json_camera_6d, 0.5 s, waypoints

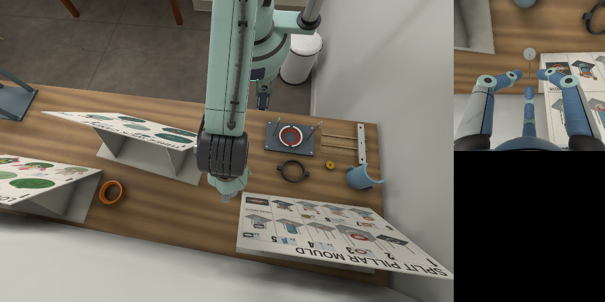R 7 86 567, 5 34 94, 77 58 -25, 28, tips 0 -22 146, 20 11 147, -19 11 147. Base. Camera 731, -6 -34 -94
{"arm": {"position": [0.007, 0.086, 0.567], "rotation": [0.632, -0.740, 0.230, 0.774, 0.583, -0.249], "gripper": 0.028, "thumb": [0.000, -0.022, 0.146], "index": [0.020, 0.011, 0.147], "middle": [-0.019, 0.011, 0.147]}, "base": [0.000, 0.000, 0.000]}

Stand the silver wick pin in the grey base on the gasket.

{"arm": {"position": [0.011, 0.109, 0.629], "rotation": [0.632, -0.740, 0.230, 0.773, 0.583, -0.250], "gripper": 0.029, "thumb": [0.000, -0.022, 0.146], "index": [0.020, 0.011, 0.147], "middle": [-0.019, 0.011, 0.147]}, "base": [0.000, 0.000, 0.000]}
